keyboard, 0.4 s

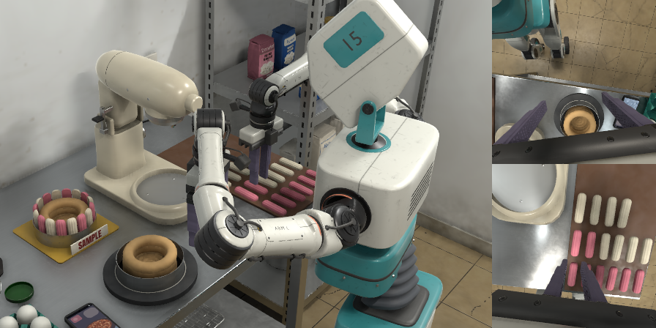R 73 1114 1691, 0 100 0, 66 0 75, 31. L -51 1003 1323, 0 100 0, -38 0 -93, 128. Camera 1204, 2 54 84, 100 -3 0

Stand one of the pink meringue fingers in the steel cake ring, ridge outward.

R> a29 f29 w27 L> a22 f4 w17 q31 x72
